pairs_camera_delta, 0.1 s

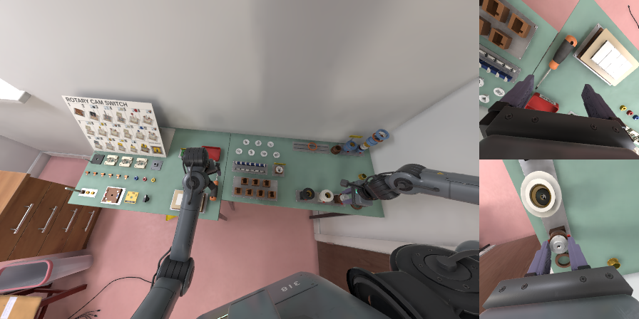R 491 175 734, 0 38 92, 21 -90 38, 35. L -144 75 722, 0 39 92, -94 31 -13, 94. Base. Camera 821, 0 -39 -92

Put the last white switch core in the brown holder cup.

R: position x=+0 y=+2 z=+4 grip=-8 | base forward=+0 left=+0 turn_left=+0.0
